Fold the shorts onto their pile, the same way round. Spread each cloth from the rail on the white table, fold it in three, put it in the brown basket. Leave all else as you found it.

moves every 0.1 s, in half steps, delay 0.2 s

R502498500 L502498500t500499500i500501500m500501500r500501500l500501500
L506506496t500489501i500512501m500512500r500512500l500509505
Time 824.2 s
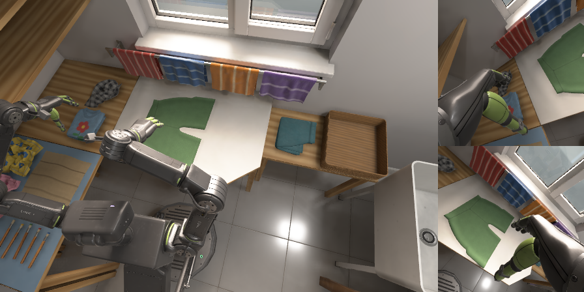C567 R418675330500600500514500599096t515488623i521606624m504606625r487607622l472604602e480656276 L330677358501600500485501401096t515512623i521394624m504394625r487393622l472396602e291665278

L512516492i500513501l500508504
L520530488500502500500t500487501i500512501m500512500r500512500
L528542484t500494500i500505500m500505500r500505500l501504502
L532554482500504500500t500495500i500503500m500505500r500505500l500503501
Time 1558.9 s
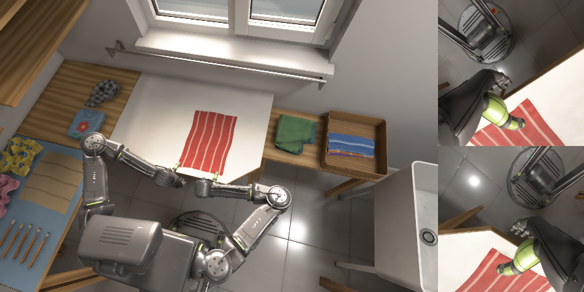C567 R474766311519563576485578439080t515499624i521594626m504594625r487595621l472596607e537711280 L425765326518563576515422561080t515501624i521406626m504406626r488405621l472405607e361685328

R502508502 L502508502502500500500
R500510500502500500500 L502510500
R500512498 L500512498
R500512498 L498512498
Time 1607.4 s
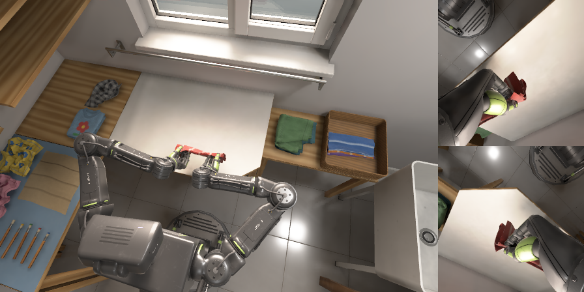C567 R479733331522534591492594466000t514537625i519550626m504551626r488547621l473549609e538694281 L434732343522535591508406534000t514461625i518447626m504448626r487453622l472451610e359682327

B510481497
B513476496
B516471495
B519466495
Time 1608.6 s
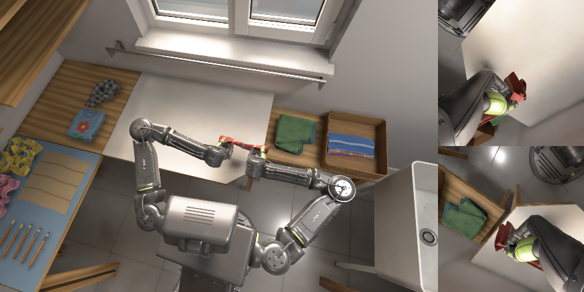C567 R538733341527534590491594467000t514537625i519550626m504551626r488547621l473549609e594694288 L493732356527535590510406533000t514461625i518447626m504448626r487453622l472451610e418682343

B533438490
B534436490
B534437490
B535436490
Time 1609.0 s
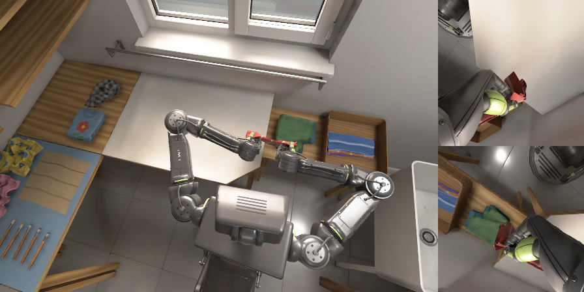C567 R572734345530534589490594467000t514537625i519550626m504551626r488547621l473549609e626694290 L527732361529535589511406533000t514461625i518447626m504448626r487453622l472451610e451682351

B533438490
B532440491
B532441491
B531443491
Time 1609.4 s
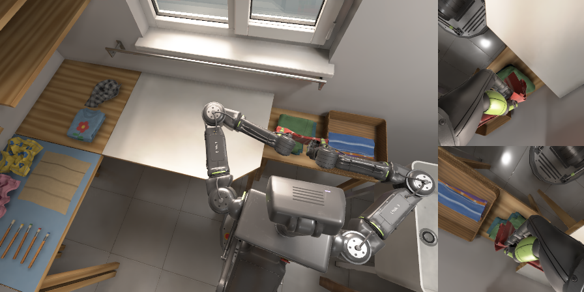C567 R606734348532535588488594467000t514537625i519550626m504551626r488547621l473549609e658694292 L562732366532535588512406532000t514461625i518447626m504448626r487453622l472451610e485682358

B529446491
B527449492
B526453493
B523458494
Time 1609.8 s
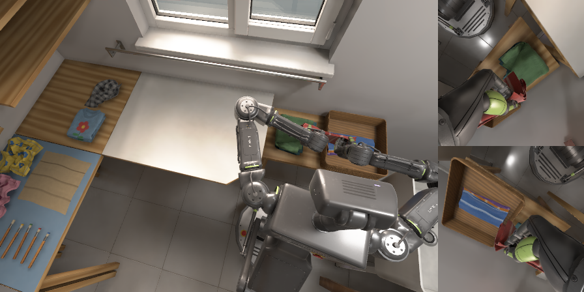C567 R636734350535535587488594468000t514537625i519550626m504551626r488547621l473549609e686694292 L592732369534535587513406532000t514462625i518447626m504448626r487453622l472451610e515681363

B521462494
B518467495
B515472496
B512477496
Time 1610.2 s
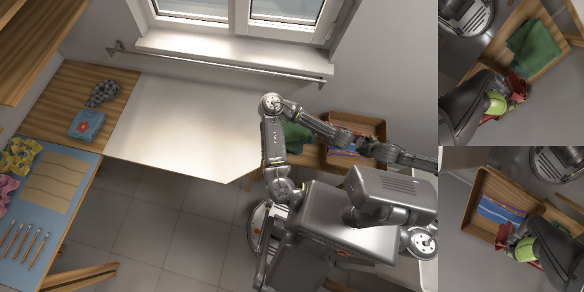C567 R655734351536534587487594468000t514537625i519550626m504551626r488547621l473549609e702694292 L612732370536535587513406532000t514462625i518447626m504448626r487453622l472451610e532681365

B510482497
B507488498
B503494499
hold
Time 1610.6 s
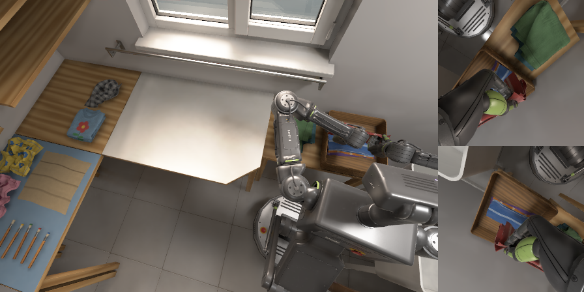C567 R666734351537534586487594468000t514537625i519550626m504551626r488547621l473549609e715694292 L623732371536535586514406532000t514462625i518447626m504448626r487453622l472451610e546681367

hold
hold
hold
hold
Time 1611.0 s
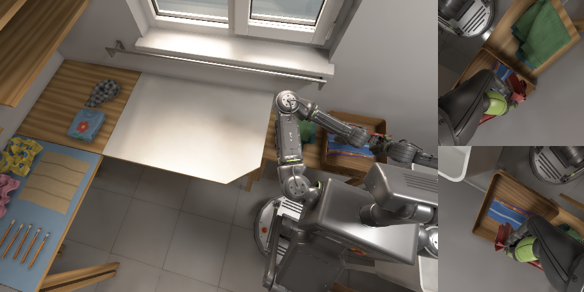C567 R667733351537534586487594468000t514537625i519550626m504551626r488547621l473549609e716694292 L624732371537534586514406532000t514462625i518447626m504448626r487453622l472451610e548681367

hold
hold
hold
hold
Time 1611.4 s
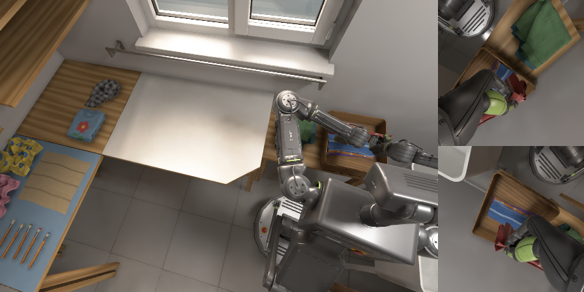C567 R667734351537534586487594468000t514537625i519550626m504551626r488547621l473549609e716694292 L624732371537535586514406532000t514462625i518447626m504448626r487453622l472451610e548682367

hold
hold
hold
hold
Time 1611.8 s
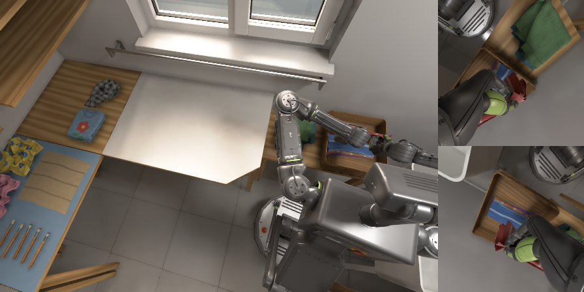C567 R667734351537534586487594468000t514537625i519550626m504551626r488547621l473549609e716694292 L624732371537535586514406532000t514462625i518447626m504448626r487453622l472451610e548682367

R505498503 L505498503
R513500511498498501500 L510500508498498501500
R522502519498496501500 L518502514496496501500
R527504524496496501500 L525504516496496501500
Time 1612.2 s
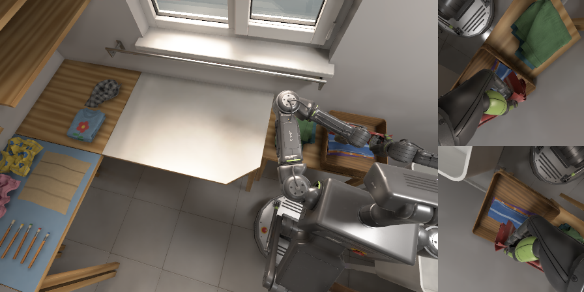C567 R668734352537535586487594468000t514537625i519550626m504551626r488547621l473549609e717694292 L625732372536535586514406532000t514462625i518447626m504448626r487453622l472451610e548682367

R533508528497496503500 L528506519496496501500
R535508530497494503500 L529508521496496501500
R534510532496494501500 L527510524496494501500
R532512533496494501500 L527512524496494501500
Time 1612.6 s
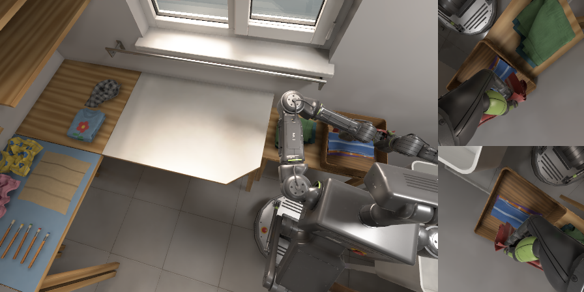C567 R675736359533538586487592464000t514537625i519550626m504551626r488547621l473549609e720696287 L631734377533538586513408536000t514462625i518447626m504448626r487453622l472451610e554683368

R529512531496494501500 L525514524496496501500
R529512531496494501500 L525514524496496501500
R527514532496496501500 L525514524496496501500
R527516532496496501500 L523516525496496501500
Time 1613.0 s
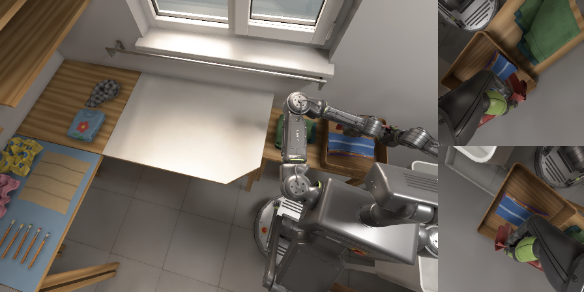C567 R682739367529541586487591461000t514537625i519550626m504551626r488547621l473549609e721698286 L637738382528542586513409540000t514462625i518447626m504448626r487453622l472451610e560686368

R526518534496494501500 L524518527496496501500
R526520534494496502500 L524520527496496501500
R525522532494496502500 L523522525494496502500
R523524531496496501500 L521524525494496502500
